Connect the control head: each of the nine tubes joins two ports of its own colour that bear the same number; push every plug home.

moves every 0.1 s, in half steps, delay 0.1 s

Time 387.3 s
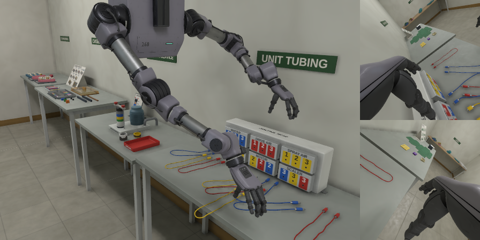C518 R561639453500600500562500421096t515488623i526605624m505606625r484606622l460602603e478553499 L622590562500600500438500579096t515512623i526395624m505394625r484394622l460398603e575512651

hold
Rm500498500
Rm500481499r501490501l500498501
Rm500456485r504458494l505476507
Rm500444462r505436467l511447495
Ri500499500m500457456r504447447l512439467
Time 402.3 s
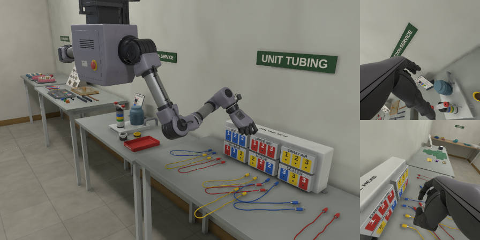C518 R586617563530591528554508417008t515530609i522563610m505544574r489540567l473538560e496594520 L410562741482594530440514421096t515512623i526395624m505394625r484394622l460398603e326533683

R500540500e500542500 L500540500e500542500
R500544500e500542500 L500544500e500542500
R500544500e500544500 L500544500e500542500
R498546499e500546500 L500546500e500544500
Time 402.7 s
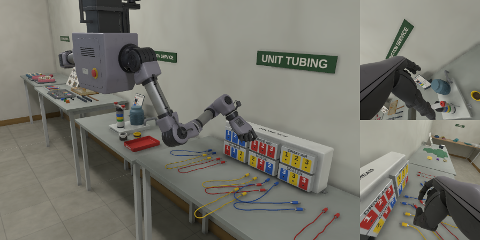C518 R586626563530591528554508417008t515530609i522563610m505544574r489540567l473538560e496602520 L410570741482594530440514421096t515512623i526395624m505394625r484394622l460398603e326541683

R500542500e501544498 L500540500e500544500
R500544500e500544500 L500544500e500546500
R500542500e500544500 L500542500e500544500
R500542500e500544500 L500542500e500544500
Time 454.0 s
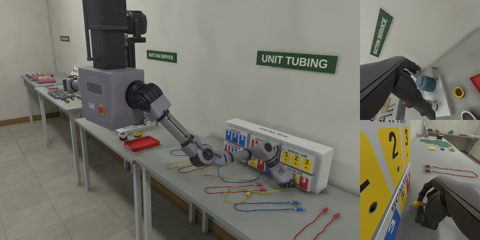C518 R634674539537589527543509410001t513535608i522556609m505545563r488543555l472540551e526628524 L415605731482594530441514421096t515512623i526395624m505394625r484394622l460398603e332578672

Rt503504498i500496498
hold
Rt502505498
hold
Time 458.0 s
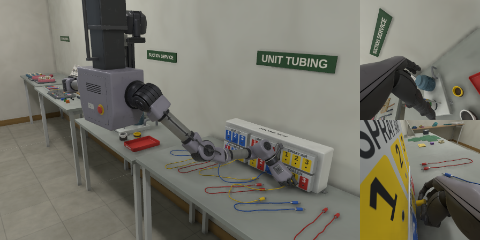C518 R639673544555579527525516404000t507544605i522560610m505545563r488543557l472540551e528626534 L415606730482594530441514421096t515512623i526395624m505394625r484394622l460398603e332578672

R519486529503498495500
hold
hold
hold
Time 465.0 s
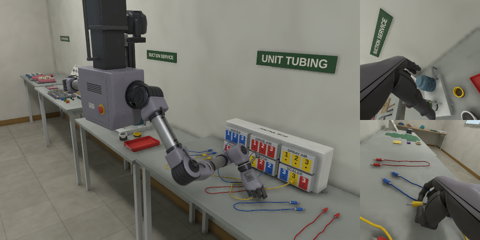C518 R595673517539591513514508401001t514534608i522557610m505544564r488541557l473538552e509625485 L415605731482594530441514421096t515512623i526395624m505394625r484394622l460398603e332578672

R587446517502484497500t502505498i500495497r500502499l500501499
R586446515501486496500t502506497i500494496l500501499
R588446513501486496500t502507497i499493496
R588448516502484497500t502509496i499492496
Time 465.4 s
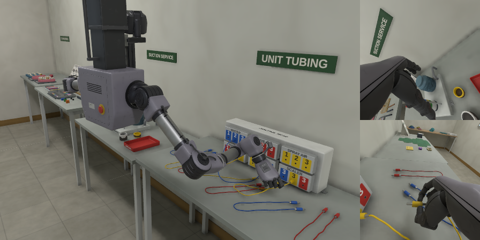C518 R613662520538591518525509403001t514534608i522557610m505545563r488543556l472540551e519622491 L415605731482594530441514421096t515512623i526395624m505394625r484394622l460398603e332578672

R587448517502484497500t502510496i499491496
R584454518501486496500t502511495i499490495
R582462521501486496500i499490494
R568484524t503511495
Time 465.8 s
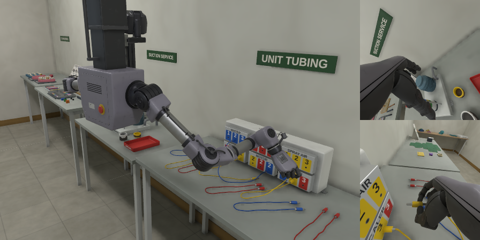C518 R631651523538590523535510407001t514534608i522556610m505545563r488543556l472540550e529619503 L416605731482594530441514421096t515512623i526395624m505394625r484394622l460398603e332578672

R548504525
R523512520
R508508510
Rt503509496i499492496
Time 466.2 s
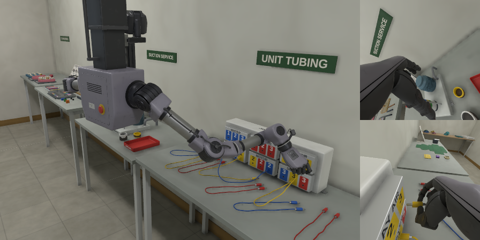C518 R642650528538589525539510408001t514535608i522556609m505545563r488543556l472540550e535618517 L416605731482594530441514421096t515512623i526395624m505394625r484394622l460398603e332578672

Rt503506497i500495497
Rt503505498i500496498
hold
hold
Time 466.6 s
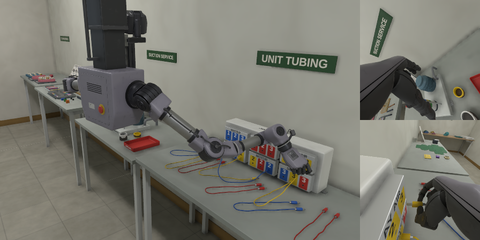C518 R642650528538589525539509408001t514534608i522557610m505545563r488543556l472540550e535618517 L415605731482594530441514421096t515512623i526395624m505394625r484394622l460398603e332578672

hold
R501502503502504497500
R501504506503508495500
R501504506504510493500
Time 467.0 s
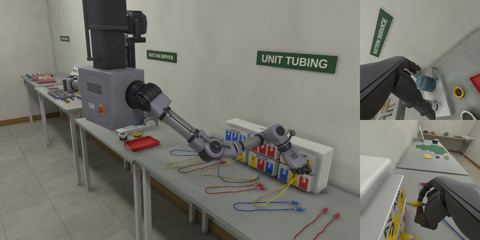C518 R642650528539589525538509408002t515534608i522557610m505545563r488543556l472540550e535618517 L416605731482594530441514421096t515512623i526395624m505394625r484394622l460398603e332578672

R501504506506512494500
R502504504506512494500
R502502504503510495500
R506502506502506497500
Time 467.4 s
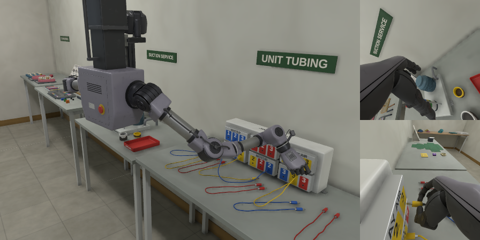C518 R642651529545586525531511406002t515534608i522557610m505545563r488543556l472540550e534619519 L415605731482594530441514421096t515512623i526395624m505394625r484394622l460398603e332578672

R509500508
hold
R507498504
Rt502507497i500493496
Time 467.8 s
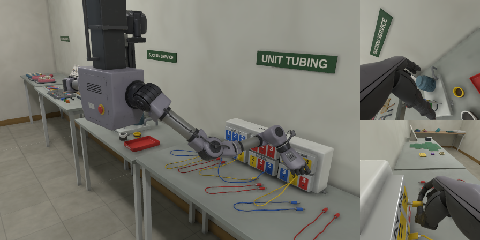C518 R643651530546585524528512405001t514534608i522557610m505545563r488543556l472540550e535619522 L415605731482594530441514421096t515512623i526395624m505394625r484394622l460398603e332578672

R506494506t502508497i499492496
R506492506t503509496
R506492506t503510496i499491495
Ri499490494
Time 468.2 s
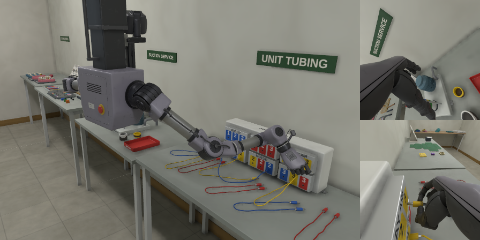C518 R644651530546585524528512405001t513535608i522557609m505545563r488543556l472540550e535618522 L415605730482594530441514421096t515512623i526395624m505394625r484394622l460398603e332578672

R506496506
hold
hold
R502496504
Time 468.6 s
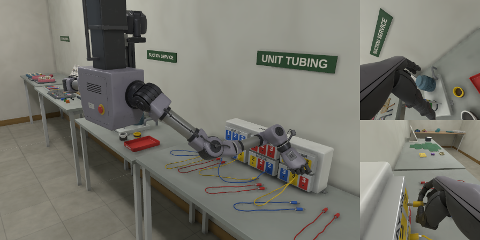C518 R644651530547585524528512405000t513535608i522557609m505545563r488543556l472540550e535618522 L415605730482594530441514421096t515512623i526395624m505394625r484394622l460398603e332578672

R501496503
R501496503500496500500
R501496506500492500500
R504496508
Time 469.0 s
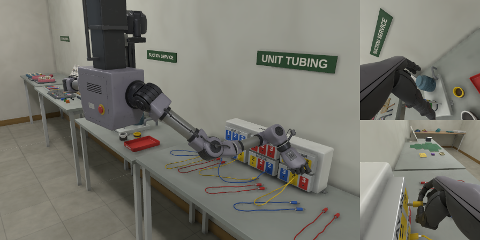C518 R643650530546585525529512405000t513535608i522557609m505545563r488543556l472540550e535619521 L415605731482594530441514421096t515512623i526395624m505394625r484394622l460398603e332578672

R507498507t503507497i499493497
R509500508t503508496i499492496
Rt503509495i499490495
R506496506t504510495i499489494
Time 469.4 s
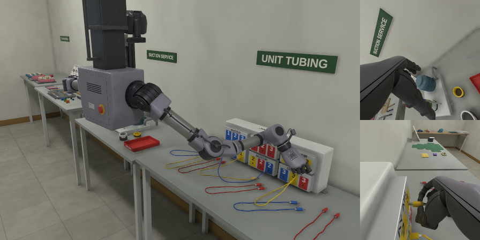C518 R644650531546585526531512406000t513535608i522557609m505545563r488543556l472540550e535618522 L415605731482594530441514421096t515512623i526395624m505394625r484394622l460398603e332578672

R506496506
hold
hold
hold
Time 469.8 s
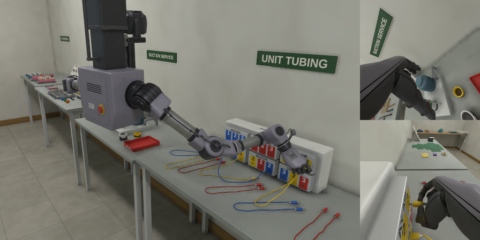C518 R644650531546585526531512406000t513535608i522557609m505545563r488543556l472540550e535618522 L415605730482594530441514421096t515512623i526395624m505394625r484394622l460398603e332578672

R507494507505502496500t505518491i499483489m500500501r500500501l500500501
R511492512508506491500t507527483i498475480
R514490519511512488500t508530479i498473476
R514488526512518486500i498472476m500500499
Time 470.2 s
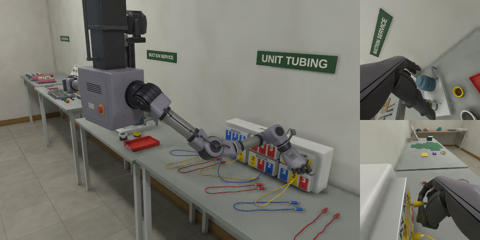C518 R645650531549583527528514405000t511538607i522557609m505545564r488543557l472540551e535618522 L415606730482594530441514421096t515512623i526395624m505394625r484394622l460398603e332578672

R515486532512518486500r500500499
R515488532512514489500
R518486534513510487500t512525481i497469475
R520486538512506486500
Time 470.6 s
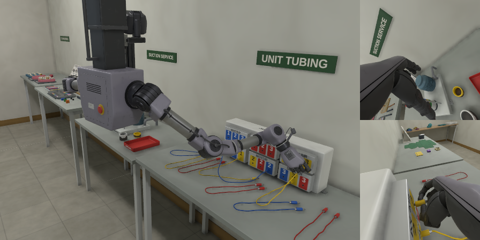C518 R646649534558577526517519403000t508543605i522559609m505545563r488543556l472540551e535618526 L415606730482594530441514421096t515512623i526395624m505394625r484394622l460398603e332578672

R523486537508502488500
R526484539
R523484537
R522484536t514522482i497466473l500500499
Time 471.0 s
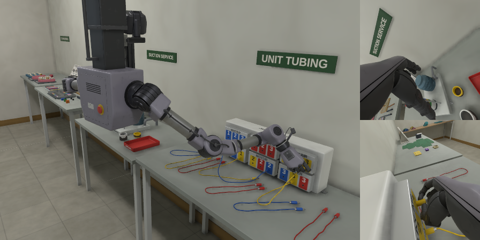C518 R648649535562574526515521403000t507545605i522561610m505546563r488543556l472540551e536618528 L415606730482594530441513421096t515512623i526395624m505394625r484394622l460398603e332578672

hold
hold
R510494517t512519485i497469477m500499500r500499500l500500501
R501500498t510507494i498480488m500500502r500498504l500499504
R496502492t506491502i500496497m500498505r500498507l501498507
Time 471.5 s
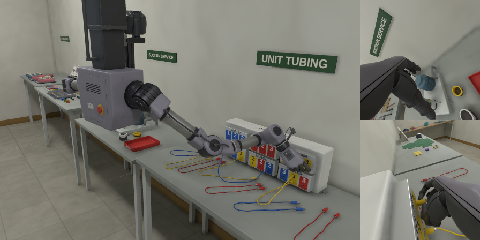C518 R648649535563573526516522404000t507545605i522561610m505546563r488543556l472540551e535619527 L415606730482594530441514421096t515512623i526395624m505394625r484394622l460398603e332578672

R491498492t508492503i500497500m500499507r500500507l500499506
R478486486t508490503i500501500m500500508r500499507l500499505
R461474479t507489502i500503500m500500508r500499506
R437480486498502506500t503492501i501504499m500499505r500499503l500499502
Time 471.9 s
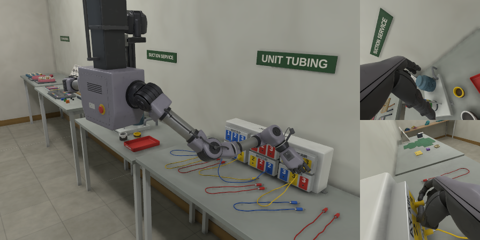C518 R646648533563572528517522404001t514536608i522560611m505544570r489541564l473538558e533621521 L415605731482594530441514421096t515512623i526395624m505394625r484394622l460398603e331578672

R420494504494506513500t500497500i500503500m500499502
R411516525492508516500r500500499
R411534536489510519500r500500499
R413552540489510519500
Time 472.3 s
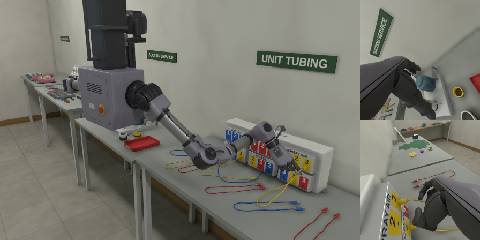C518 R631646533560577523512520403010t516529609i522564610m505544575r489540567l473537560e527624511 L416605731482594530441514421096t515512623i526395624m505394625r484394622l460398603e332578672

R417558541489510519500
R417566538489510519500
R421566539491508518500
R422566537491508518500
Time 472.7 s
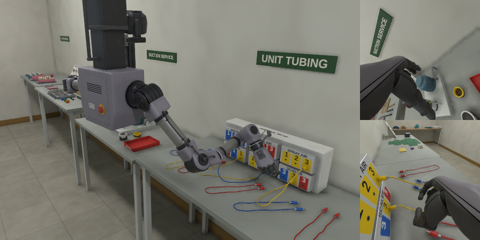C518 R613658540550585513503514401009t516529609i522564610m505544575r489540566l473537560e519633519 L415605731482594530441514421096t515512623i526395624m505394625r484394622l460398603e332578672

R429566534492508516500
R450564524495506511500
R475556512498504506500
R494534501
